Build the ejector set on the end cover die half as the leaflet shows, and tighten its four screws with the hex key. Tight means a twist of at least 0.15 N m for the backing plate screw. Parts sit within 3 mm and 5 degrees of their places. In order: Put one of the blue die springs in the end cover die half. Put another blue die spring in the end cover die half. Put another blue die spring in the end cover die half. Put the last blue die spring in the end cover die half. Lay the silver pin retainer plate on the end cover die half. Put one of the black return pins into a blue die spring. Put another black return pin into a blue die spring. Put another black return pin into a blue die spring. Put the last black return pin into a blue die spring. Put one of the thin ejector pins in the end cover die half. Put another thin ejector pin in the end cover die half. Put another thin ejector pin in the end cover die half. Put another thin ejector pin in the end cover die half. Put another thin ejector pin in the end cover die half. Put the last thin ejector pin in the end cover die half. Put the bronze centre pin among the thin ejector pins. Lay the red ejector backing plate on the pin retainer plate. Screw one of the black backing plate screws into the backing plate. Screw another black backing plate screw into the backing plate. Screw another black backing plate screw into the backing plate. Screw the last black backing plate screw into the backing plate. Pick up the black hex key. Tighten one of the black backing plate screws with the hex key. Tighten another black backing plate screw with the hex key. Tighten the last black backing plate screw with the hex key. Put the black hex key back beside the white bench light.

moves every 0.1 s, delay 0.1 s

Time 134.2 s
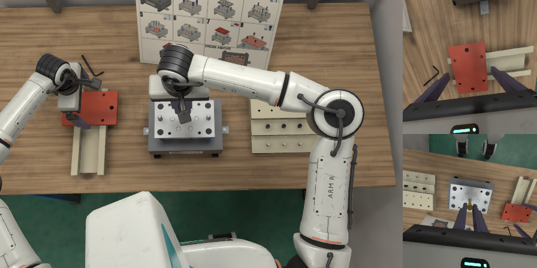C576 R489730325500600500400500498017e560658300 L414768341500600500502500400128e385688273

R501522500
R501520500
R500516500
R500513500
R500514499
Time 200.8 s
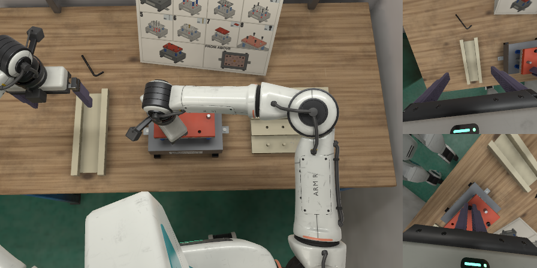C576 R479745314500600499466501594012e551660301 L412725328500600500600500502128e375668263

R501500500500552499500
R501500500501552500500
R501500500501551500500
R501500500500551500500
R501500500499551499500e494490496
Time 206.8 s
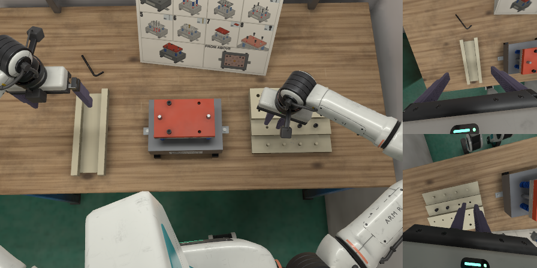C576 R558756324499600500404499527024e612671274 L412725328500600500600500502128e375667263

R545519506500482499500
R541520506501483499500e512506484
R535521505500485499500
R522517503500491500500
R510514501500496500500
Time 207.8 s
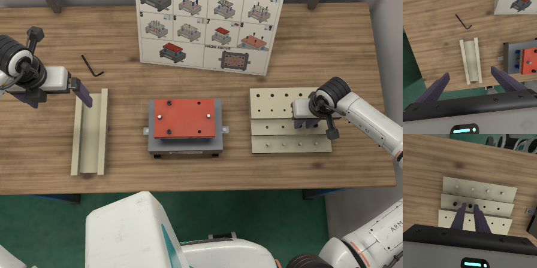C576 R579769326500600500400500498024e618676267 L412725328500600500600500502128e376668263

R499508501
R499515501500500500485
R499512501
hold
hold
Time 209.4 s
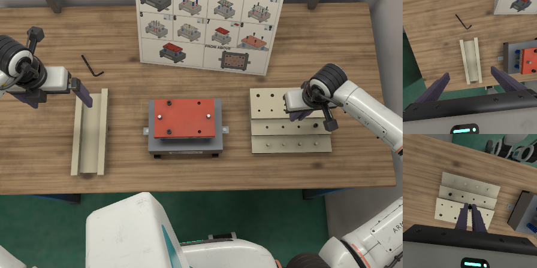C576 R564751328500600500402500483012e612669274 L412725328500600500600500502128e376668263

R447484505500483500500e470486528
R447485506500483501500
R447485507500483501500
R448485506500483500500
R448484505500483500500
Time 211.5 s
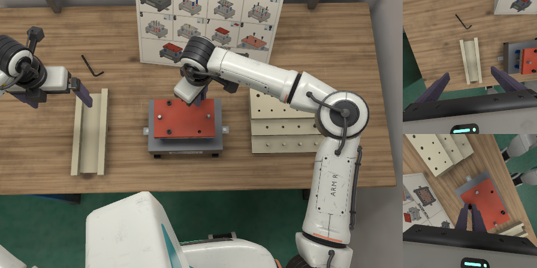C576 R500740335500600500437500422012e565663300 L412725328500600500600500502128e376668263

R500507500
R500507500
R500507500
R500507500
hold
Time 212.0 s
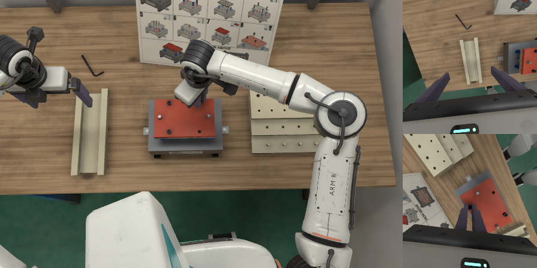C576 R500744335500600500437500422012e565665301 L412725328500600500600500502128e376668263

hold
hold
R500501500500523500500
R500501500500546500500
R501501500500554500500e499493499
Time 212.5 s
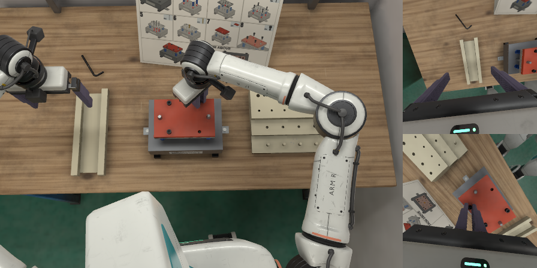C576 R500744335500600500415500447012e565665301 L412725328500600500600500502128e376668263

R501501500500555500500
R501501500500556500500
R501501500500555500500
R501501500500555500500e497493499
R501501500500555500500
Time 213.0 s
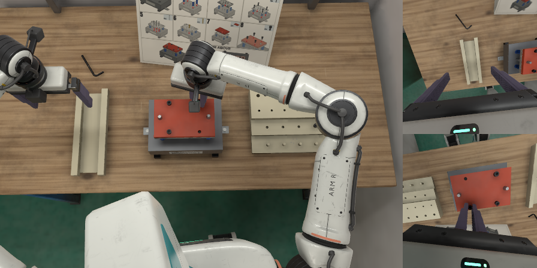C576 R500744335500600500411500546012e565661300 L412725328500600500600500502128e375668263

R501501500500555500500
R501501500500555500500e496491498
R500501500500555500500
R500501500500555500500
R500501500500556500500
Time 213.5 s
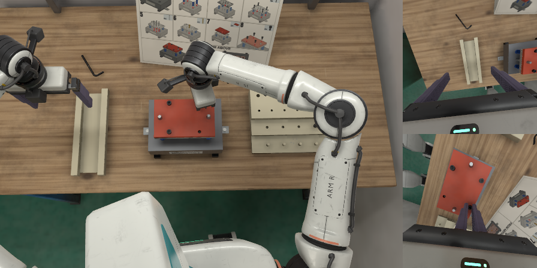C576 R500744335500600500505500600012e563657299 L412725328500600500600500502128e376668263

R500501500500555500500e494490498
R500501500500555500500
R500501500500555500500
R500501500500555500500
R500501500500555500500e492488496
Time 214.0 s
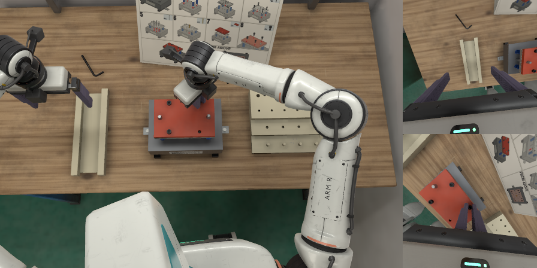C576 R500744335500600500583500555012e560652298 L412725328500600500600500502128e376668263

R500501500500555500500
R500501500500555500500e496497499
R500501500500555500500
R500501500500555500500e500502501
R500501500500555500500
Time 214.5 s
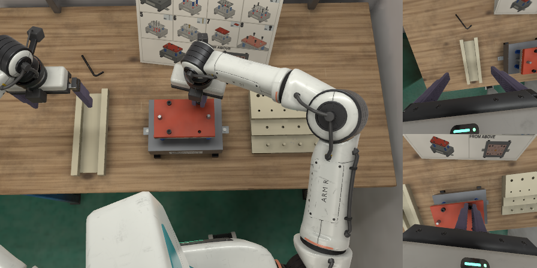C576 R500744335500600500590500457012e558649297 L412725328500600500600500502128e376668263

R500501500499555500500e499500500
R500501500499555500500e499501501
R500501500500555500500
R500501500500555500500
R500501500500552499506
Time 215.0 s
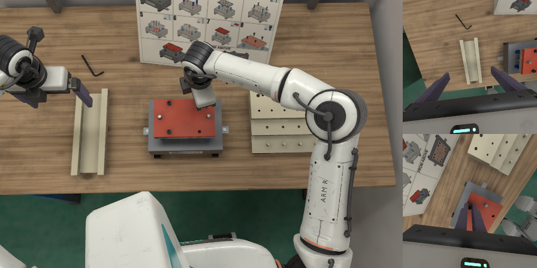C576 R500744335500600500498500400012e557647296 L412725328500600500600500502128e376667263

R500501500500534499500
R500500500500511500500
R500500500500481500500
R500500500500457500500
R500500501500447500500
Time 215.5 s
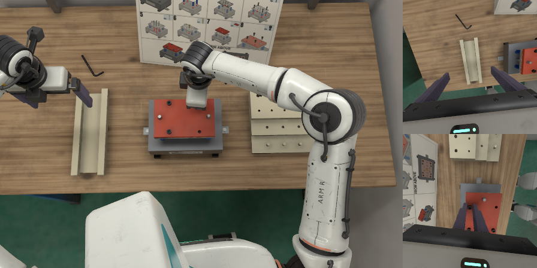C576 R500744335500600500509500400018e557647296 L412725328500600500600500502128e375667263

R500500501500445500500
R500500500500445500500
R500500500500445500500
R500500500500445500500
R500500500500445500500
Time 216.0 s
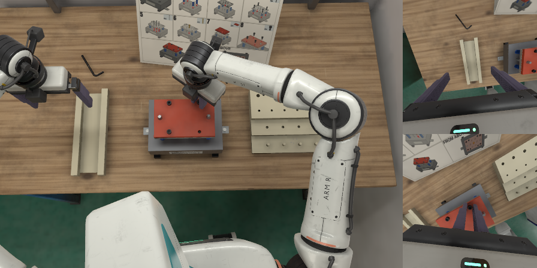C576 R500744335500600500594500467018e561653298 L412725328500600500600500502128e375667263

R500500500500445500500e505506501
R500500500500445500500
R500500500500445500500
R500500500500445500500
R501501500500445500500
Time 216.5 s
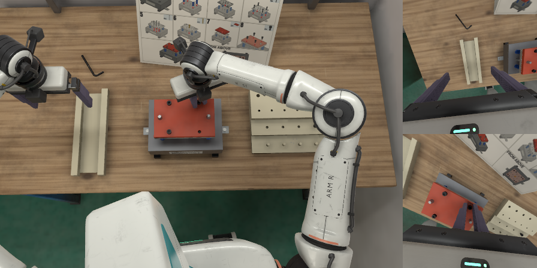C576 R500744335500600500583500556018e563658299 L412725328500600500600500502128e375668263

R500500500499445500500
R500500500499445500500e502506501
R500500501500445500500
R500501500500444500500
R500500500500444500500
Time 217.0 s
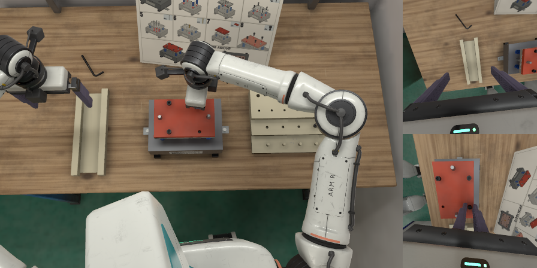C576 R500744335500600500493500600018e565662300 L412725328500600500600500502128e376668263

R500500500500445500500
R500500500500445500500e501504501
R500500500499445500500
R499500500499445500500
R500501500500445500500
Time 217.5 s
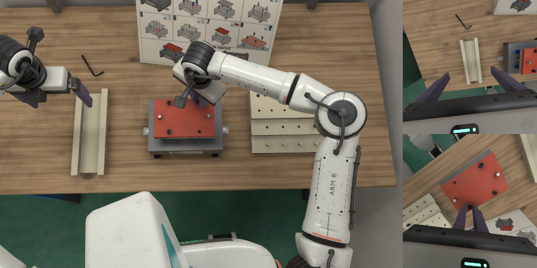C576 R500744336500600500406500535018e565665301 L412725328500600500600500502128e376668263

R500500500500445500500
R500500499500445500500e501502500
R500500500500445500500
R500500500500445500500
R500500500500449500500
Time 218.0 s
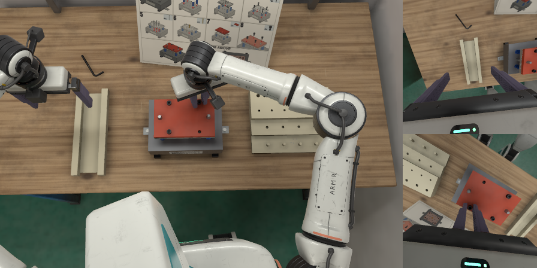C576 R500744335500600500422500438018e566668301 L412725328500600500600500502128e376668263

R500500500500468500500
hold
R500500500500498500500
hold
hold
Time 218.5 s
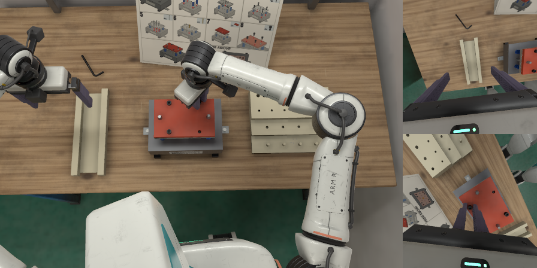C576 R500744335500600500435500424018e566669301 L412725328500600500600500502128e376668263

R500500500500504500492
R500500501500510500500
R500500501500527500500
R500500500500544500500e500494499
R501500500500552500500
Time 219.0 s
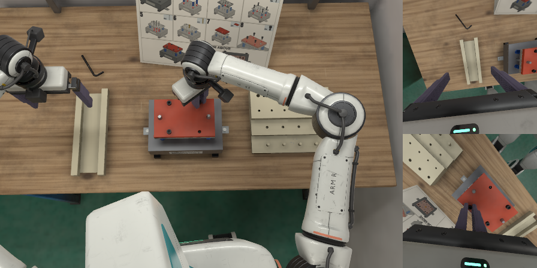C576 R500744335500600500411500454012e566668301 L412725328500600500600500502128e376668263

R501500500500554500500
R501500500500555499497
R500500500500555499497
R500500500500554500497e498493499
R500500500500554500497
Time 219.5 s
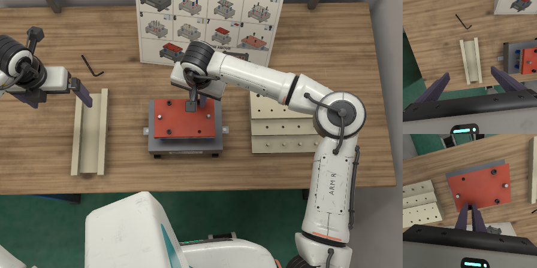C576 R500744335500600500420500560012e565665301 L412725328500600500600500502128e376668263

R500500500500554500497
R500500500500554500497
R500500500500554500497e497492499
R500500500500555500497
R500500500501555500497
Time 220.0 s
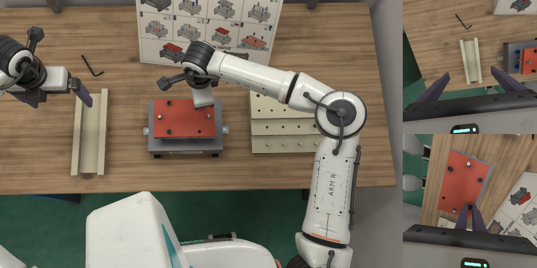C576 R500744335500600499500501600012e564662300 L412725328500600500600500502128e376667263

R500500500501554500497
R500500500500554500497
R500500500500554500497e496491498
R500500500500554500497
R500500500500554500497
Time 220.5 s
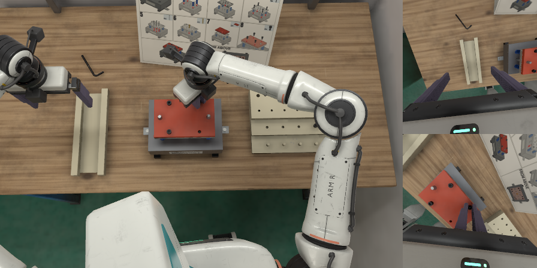C576 R500744335500600500585500552012e563658299 L412725328500600500600500502128e376668263

R500500500500555500497
R500500500500555500500
R500500501500554500500e493490498
R500500500500554500500
R500500500500554499500
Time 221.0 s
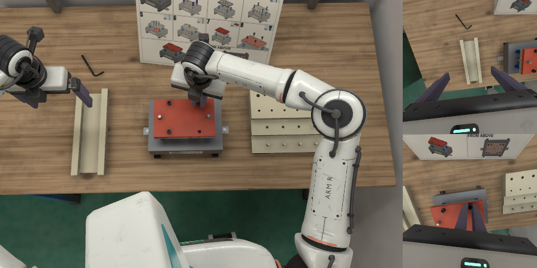C576 R500744335500600500589500454012e561653298 L412725328500600500600500502128e376668263

R501500500500554499500
R501500500500555500500
R501500500500555500500
R501500500500554499500
R501500500500550499506e489488495
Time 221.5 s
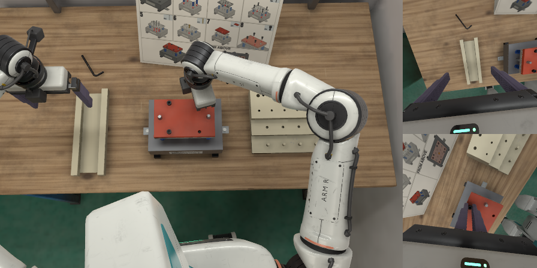C576 R500744335500600500497500400012e558648296 L412725328500600500600500502128e376668263

R501500500500533500500
R501500500500511500500
R500500500500481500500
R499500500500457500500
R499500500500447500500
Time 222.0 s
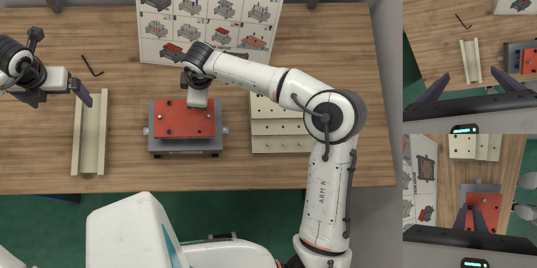C576 R500744335500600500519500402018e557648296 L412725328500600500600500502128e376668263

R500501500500445500500
R501500500500445500500
R500500500500445500500
R500500500500445500500
R500500500500445500500e504507502
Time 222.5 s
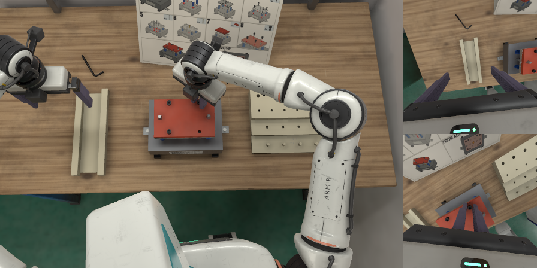C576 R500744335500600500590500457018e561654298 L412725328500600500600500502128e376668263

R500500500500445500500
R500500500500445500500
R500501501500445500500
R500501500500445500500
R500500500500445501500
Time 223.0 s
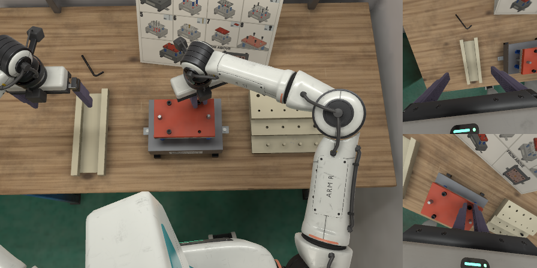C576 R500744336500600500583500556018e563659300 L412725328500600500600500502128e376668263

R500500500500445500500e503505501
R500500500500445500500
R499500500500445500500
R500500500500445500500
R500500500500445500500
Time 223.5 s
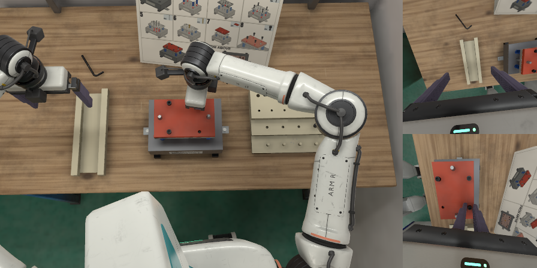C576 R500744335500600500484500599018e565663300 L412725328500600500600500502128e375668263

R500500500500445500500e501504501
R500500500500445500500
R500500500500445500500
R500501500499444500500
R500500500500444500500
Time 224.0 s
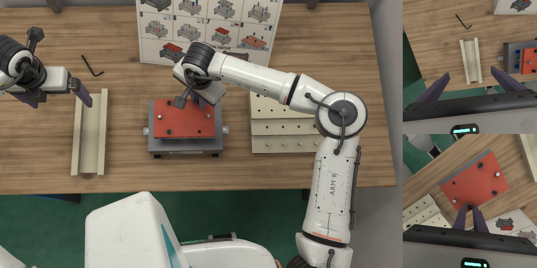C576 R500744336500600500411500545018e566666301 L412725328500600500600500502128e375667263

R500500500500445500500
R500500500500445499500e499502500
R500500500500445500500
R500500500500445500500
R501500500500449500500
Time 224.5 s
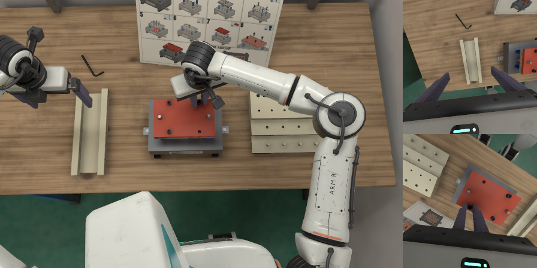C576 R500744335500600500416500446018e566668301 L412725328500600500600500502128e375668263

R500500500500468500500
hold
hold
R500500500500500500500
hold
hold
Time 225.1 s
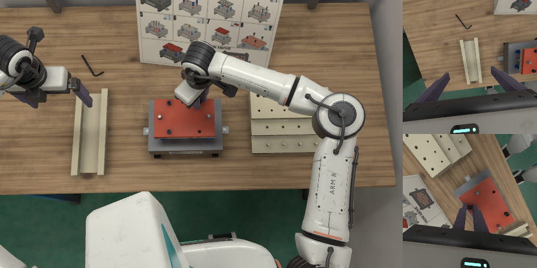C576 R500744335500600499435500424018e566669301 L412725328500600500600500502128e376668263

R500500500500503500491
R500500500500509500500
R500500500500527500500e500494499
R500500500500545500500
R500500500500552500500
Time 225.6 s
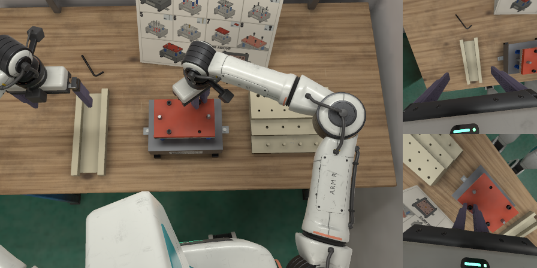C576 R500744335500600499411499455012e566668301 L412725328500600500600500502128e376668263

R501500500500554499500
R500500500500554499500
R500500500500554500500
R500500500500554500500e499493499
R500500500500555500500
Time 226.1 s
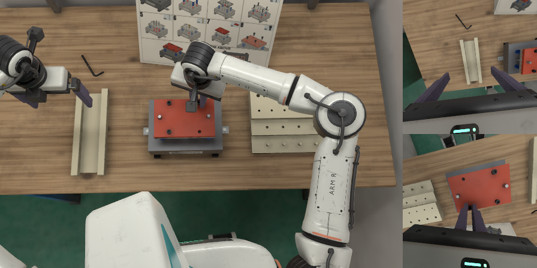C576 R500744335500600500415500552012e565665301 L412725328500600500600500502128e376667263

R500500500500555500500
R501500500500554500500
R500500500500554500500
R500500500500554499500e497491498
R500500500500554499500
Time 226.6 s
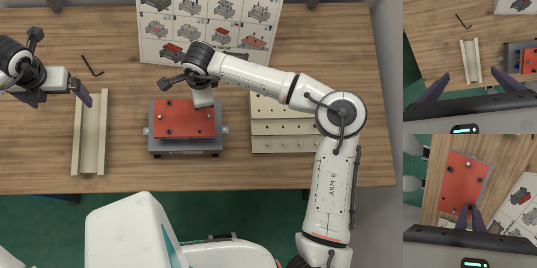C576 R500745335500600500500500600012e565662300 L412725328500600500600500502128e375667263

R500500500500554500500
R500500500500554500500
R500500500500555500500
R500500500500555500500e497491498
R500500500500554500500
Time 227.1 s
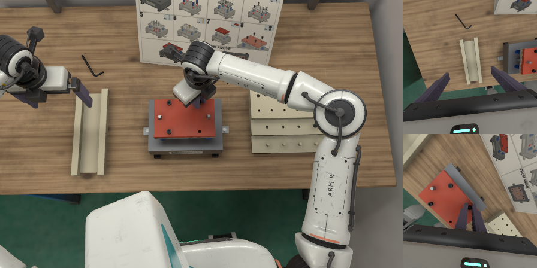C576 R500745335500600499586501552012e563659300 L412725328500600500600500502128e375667263

R500500500500554499500
R500500500500554499500
R500500500500554500500
R500500500501554500500e495487496
R500500500500554499500
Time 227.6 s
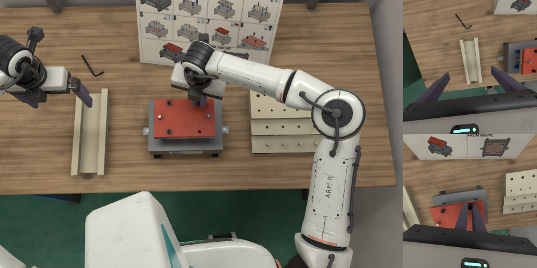C576 R500745335500600500584500445012e561654298 L412725328500600500600500502128e376668263

R500500500500555499500
R500500500500555500500
R500500500500554500500
R500500500500554500500
R500500500500551500514
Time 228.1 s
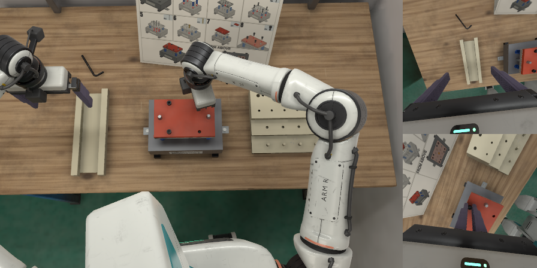C576 R500745335500600500507500400012e558649297 L412725328500600500600500502128e376668263

R500500500500533500506
R500500500500510500500
R500500500500481500500
R500500500500457500500
R501500500500447500500
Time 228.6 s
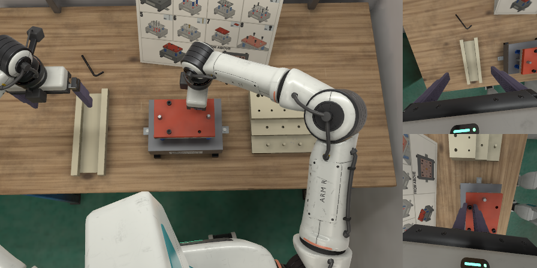C576 R500745335500600500519500402018e558649297 L412725328500600500600500502128e376668263

R501500501500445500500
R500500500500445500500e504508503
R500500500500445500500
R500500500500445500500
R500500500500445500500
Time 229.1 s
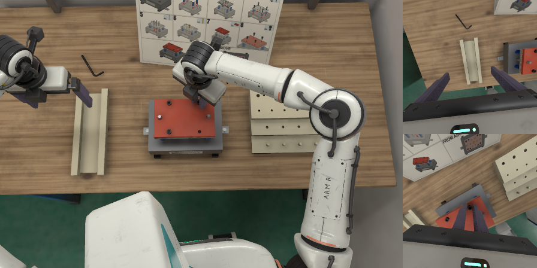C576 R500745335500600499590500457018e561654299 L412725328500600500600500502128e375667263

R500500500500445500500
R500500500500445500500
R500500500500445500500
R500500500500445501500e503505501
R500500500500445501500
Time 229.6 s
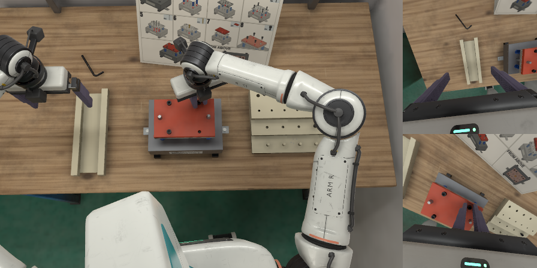C576 R500745335500600500583500556018e563659300 L412725328500600500600500502128e375668263

R500500500500445500500
R500500500500445500500
R500500500500445500500
R500500500500445500500
R500501500500445500500
